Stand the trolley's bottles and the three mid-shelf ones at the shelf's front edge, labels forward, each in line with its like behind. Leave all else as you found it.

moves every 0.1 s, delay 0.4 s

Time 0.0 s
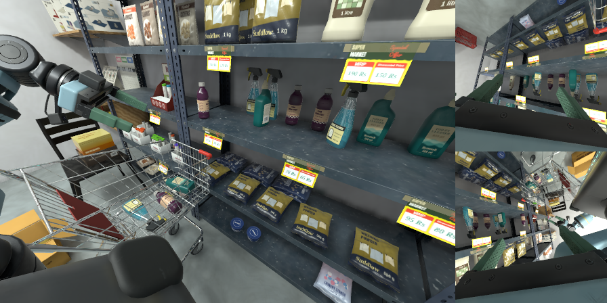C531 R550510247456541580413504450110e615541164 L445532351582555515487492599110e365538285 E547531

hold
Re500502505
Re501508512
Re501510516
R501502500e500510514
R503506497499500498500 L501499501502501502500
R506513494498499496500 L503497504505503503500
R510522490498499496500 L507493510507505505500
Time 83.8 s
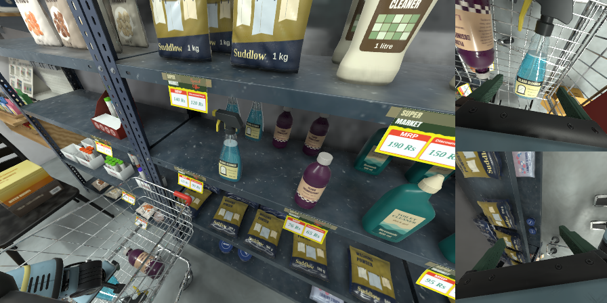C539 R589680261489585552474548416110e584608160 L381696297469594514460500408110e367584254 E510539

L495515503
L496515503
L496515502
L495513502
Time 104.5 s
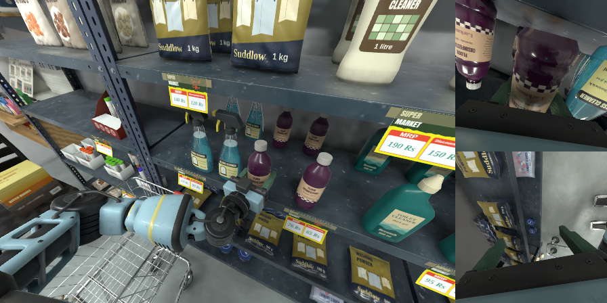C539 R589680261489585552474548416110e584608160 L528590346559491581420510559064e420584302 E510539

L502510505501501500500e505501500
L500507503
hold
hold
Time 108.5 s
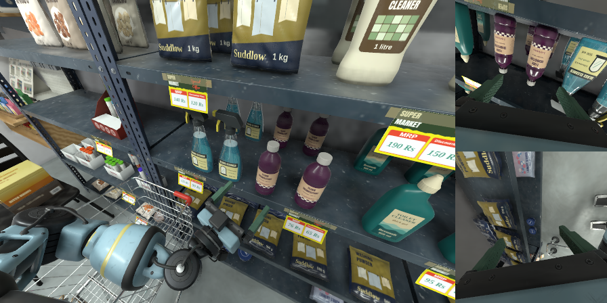C539 R589680261489585552474548416110e584608160 L514590322565483574425500566110e403587294 E510539

done
